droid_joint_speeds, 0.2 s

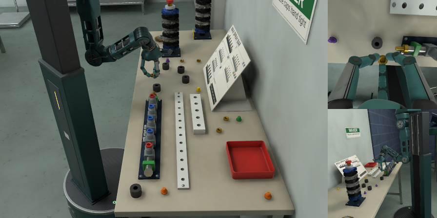R joints 56 -9 132 41 -107 122, 272 -157 110, 1 1 -100, -94 -35 -1, 18, tips 0 -16 152, 16 9 152, -16 9 152. Torso joints 735. Base. Camera -594 -1270 895, 52 63 -58, 75 -66 -3

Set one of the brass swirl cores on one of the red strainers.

[0.77, 0.34, 0.14, -0.02, -0.23, 0.52, 0.98, 0.000, 0.000, 0.000, 0.000, 0.000, 0.000, 0.000, 0.000, 0.000, 0.000, 0.000, 0.000, 0.00]
